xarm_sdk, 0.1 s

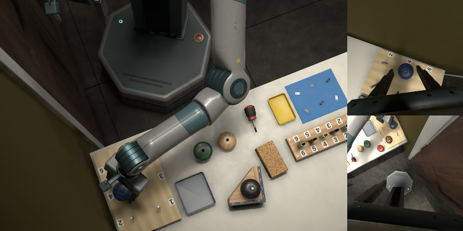R 355 -69 427, 0 0 -100, 0 -100 0, 128. L 750 98 77, 31 -16 -94, -45 -89 0, 79. Camera 785 283 1404, -23 -6 -97, -22 98 -1
right.set_servo_cartesian([355.1, -69.4, 427.3, 179.9, 0.1, 0.0])
right.set_gripper_position(850)
left.set_servo_cartesian([749.7, 98.2, 77.5, 179.7, -20.4, -26.6])
left.set_gripper_position(527)

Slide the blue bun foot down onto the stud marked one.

right.set_servo_cartesian([355.1, -69.3, 427.3, 180.0, 0.1, 0.0])
left.set_servo_cartesian([749.7, 98.2, 48.2, 179.8, -20.4, -26.6])
